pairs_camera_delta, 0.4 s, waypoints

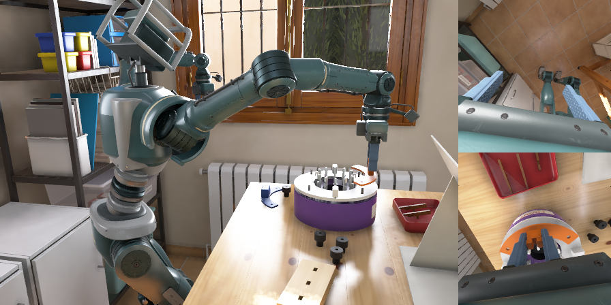R 371 31 1025, 1 97 24, -24 24 -94, 25. L -102 -173 1664, 3 96 27, 48 22 -85, 110. Base. Camera 465, -3 -96 -27

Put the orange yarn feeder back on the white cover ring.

R: position x=+2 y=+2 z=+1 rotation rx=-0.6 ry=+0.4 rz=-0.2 grip=-25 | L: position x=+0 y=+0 z=+0 | base forward=+0 left=+0 turn_left=+0.0
